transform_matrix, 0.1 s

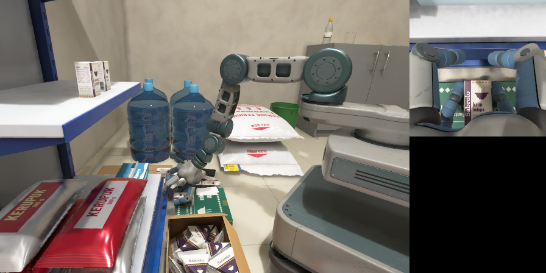R 653 226 132, 44 43 -79, 9 -90 -43, 62, tips 0 -37 155, 34 0 155, 0 43 157, -43 0 157. Camera 73 735 644, 60 -73 -33, -76 -65 4
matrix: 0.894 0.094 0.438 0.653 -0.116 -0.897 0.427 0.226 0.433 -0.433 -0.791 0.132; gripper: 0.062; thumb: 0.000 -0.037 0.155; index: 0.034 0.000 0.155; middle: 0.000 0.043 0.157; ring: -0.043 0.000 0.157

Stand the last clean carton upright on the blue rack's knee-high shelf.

matrix: 0.894 0.094 0.439 0.652 -0.115 -0.897 0.427 0.224 0.434 -0.432 -0.791 0.136; thumb: 0.000 -0.043 0.156; index: 0.042 0.000 0.157; middle: 0.000 0.042 0.157; ring: -0.042 0.000 0.157
